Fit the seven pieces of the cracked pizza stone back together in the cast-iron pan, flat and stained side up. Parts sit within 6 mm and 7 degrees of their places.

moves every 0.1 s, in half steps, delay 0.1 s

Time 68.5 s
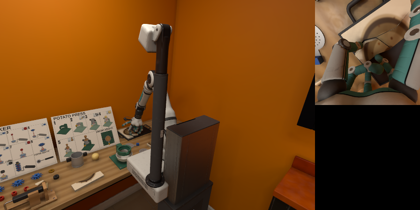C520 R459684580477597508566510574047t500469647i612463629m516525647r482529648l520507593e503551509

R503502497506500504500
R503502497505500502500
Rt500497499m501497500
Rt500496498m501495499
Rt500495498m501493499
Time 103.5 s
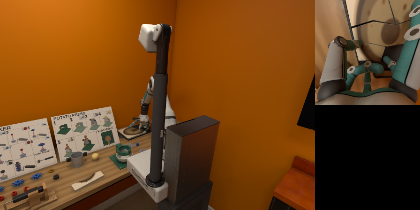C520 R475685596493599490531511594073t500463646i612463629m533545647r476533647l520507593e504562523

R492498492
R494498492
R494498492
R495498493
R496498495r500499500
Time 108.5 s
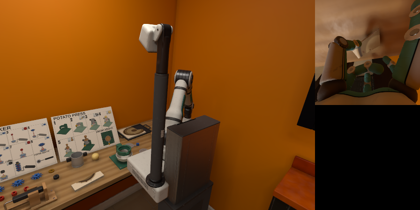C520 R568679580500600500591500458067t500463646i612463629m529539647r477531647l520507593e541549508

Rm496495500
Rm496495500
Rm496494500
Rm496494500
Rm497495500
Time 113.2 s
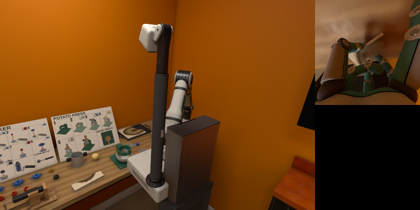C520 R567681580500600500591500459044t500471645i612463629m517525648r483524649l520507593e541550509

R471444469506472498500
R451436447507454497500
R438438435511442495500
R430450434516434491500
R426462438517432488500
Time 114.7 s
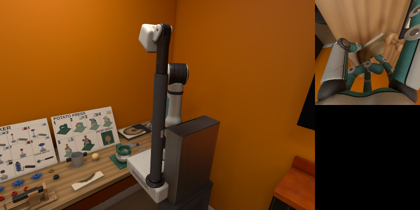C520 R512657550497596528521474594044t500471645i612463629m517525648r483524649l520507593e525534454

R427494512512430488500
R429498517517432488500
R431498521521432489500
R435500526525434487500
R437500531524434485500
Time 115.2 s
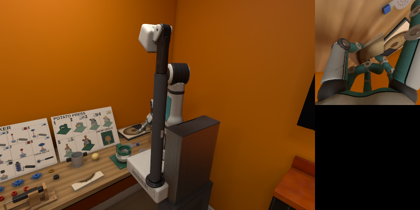C520 R493656555488591539459460582044t500471645i612463629m517525648r483524649l520507593e525534456

R437502540517432484500
R437502551507432482500
R441506556501432478500
R445506559496432476500
R451508562492432477500
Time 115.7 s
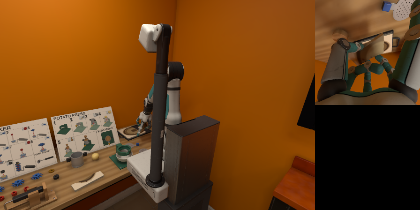C520 R477658568481592534413468538044t500471645i612463629m517525648r483524649l520507593e518535474

R457508566491432478500
R462512569489434479500
R465512571487434480500
R469516574485434485500
R475518578484436487500
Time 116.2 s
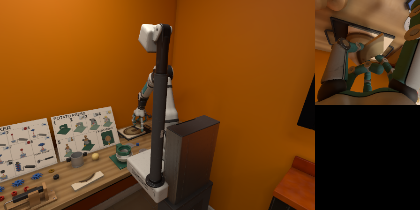C520 R466662586485598512403487481044t500471645i612463629m517525648r483524649l520507593e508544500

R479524583483434490500
R482530586484434494500
R488538584487438499500
R492542577490444502500
R496546561494458502500
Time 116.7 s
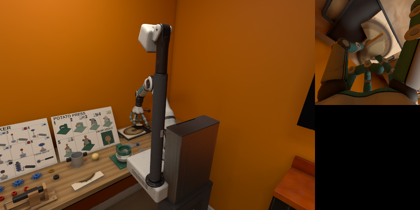C520 R461673609490599489431485429044t500471645i612463629m517525648r483524649l520507593e500567526

R498544540499472503500
R500534520502486504500
R501520506503494501500
R500508500
hold
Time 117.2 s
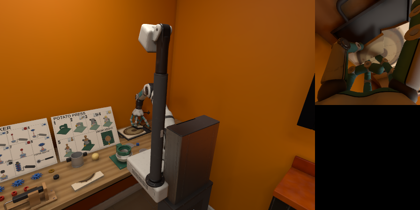C520 R460680613490599488439484423044t500471645i612463629m517525648r483524649l520507593e498576533

hold
hold
hold
hold
R504496498
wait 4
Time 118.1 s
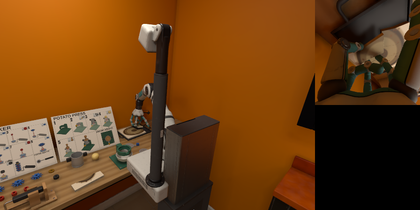C520 R461680613490599488438484423044t500471645i612463629m517525648r483524649l520507593e498576533

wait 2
R502498499497500503500
R504498500495500509500
R505504502496500511500
R504508500495500509500
R504514498
R502516499
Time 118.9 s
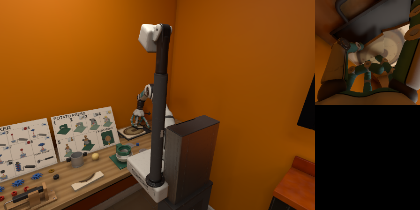C520 R461681613484597484440477424044t500471645i612463629m517525648r483524649l520507593e500579535

R501514497
R501510497
R501506497
R502504499
hold
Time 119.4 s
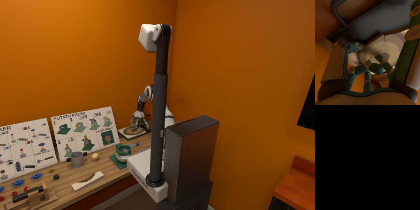C520 R461685613484597484440477424044t500471645i612463629m517525648r483524649l520507593e500580536

Rt500501502
Rt500504502
Rt500506502
Rt500494501m503504500r497505500
Rt500495498m502504499r497504499
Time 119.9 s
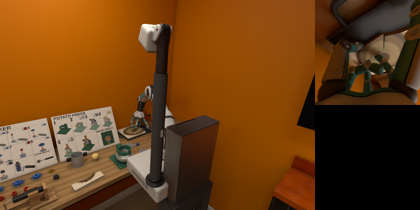C520 R461685613484597484440477424043t500470649i612463629m517524648r483524648l520507593e500580536

Rt500495498
Rt500495498m503504499r496504500
Rt500494499m504506501r498502501
Rt500496500m504505501
Rm504504501r499501500
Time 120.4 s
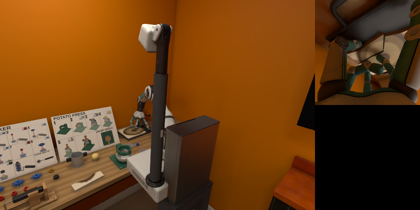C520 R461685613484597484440477424058t500461646i612463629m521530647r478529648l520507593e500580536

Rt500500501
Rt500501501m501501500r500501499
hold
Rt500501501
R499500498
Rt500499500
Rt500498499
R498500494t500497498
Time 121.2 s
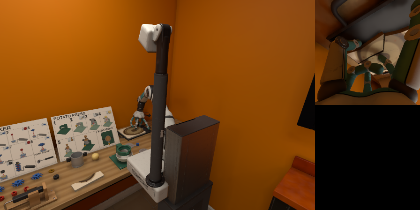C520 R461685613484597484440478424061t500462647i612463629m523533648r478530648l520507593e500580536

R492500492t500496498
R492498491t500497499
R492498491t500499501
R492498492t500501502
R492498492t500503502
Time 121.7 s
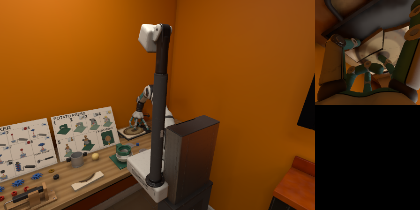C520 R459685612484597484440478424063t500459646i612463629m523533648r478530648l520507593e499579535

Rt500505502
R498500494t500507501
Rt500506500
Rt500505499
R500496496t500502497
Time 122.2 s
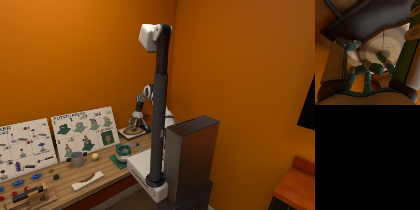C520 R458685611484598484439478423060t500463648i612463629m523533648r478530648l520507593e498579534

R503492497t500498497
R501480497t500495497
R501470497t500495498
R500462496t500497500m501500499r499501500
R499460487503498501500t500501501r499501499
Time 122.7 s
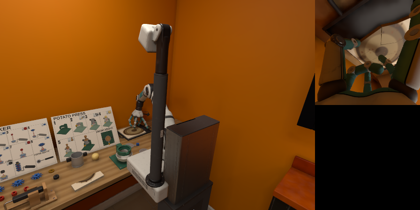C520 R458680611484597484440477424064t500458645i612463629m523533648r478530648l520507593e499576533

R491444463509492501500t500503502
R482434434516486502500
R476436414525482502500
R475450406530480504500
R474460398535478507500
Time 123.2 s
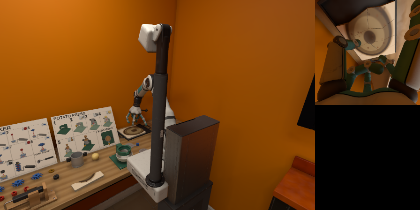C520 R453665594482598499450491414063t500461647i612463629m524533647r478531647l520507593e501554513

R472466390538478508500
R470472384539476509500
R470478384538474508500
R470482384533472506500
R470484384528472505500
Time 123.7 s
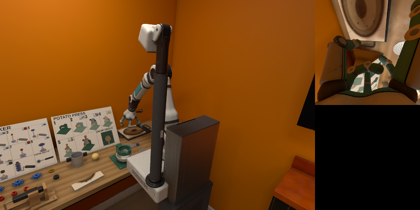C520 R445658565472592528471520406063t500461647i612463629m524533647r477531647l520507593e509538482

R471488386521472504500
R471490386515470500500
R469492387507470497500
R468494385501470497500
R469496387499470498500
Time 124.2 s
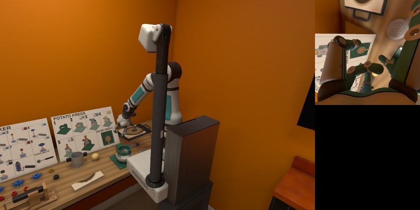C520 R437656535464588531497532405063t500461647i612463629m524533647r477531647l520507593e519534466

R469498387497468499500
R467500388497468497500
R466502386494470496500
R466504386492470491500
R467508388489468485500
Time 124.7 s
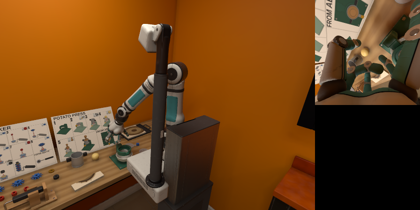C520 R427657501461591517527529408063t500461647i612463629m524533647r477531647l520507593e524534461

R465510389489468479500
R465514389489468474500
R465518389490470472500
R464520389491470469500
R464526389493470468500
